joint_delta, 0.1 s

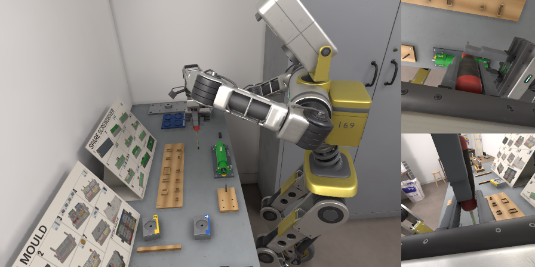R joints 49 30 -52 71 140 -75 -88, 468 -30 185, -25 97 -5, 97 25 0, 26. L joints 110 4 -109 74 -65 80 -101, 467 -29 214, -1 0 -100, 24 -97 0, 29. Torso joints 393. Base. Camera 128 903 758, 28 -81 -52, -96 -29 -7

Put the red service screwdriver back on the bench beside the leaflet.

R498503502504500505501492 L500500500500501500500493 B500500500
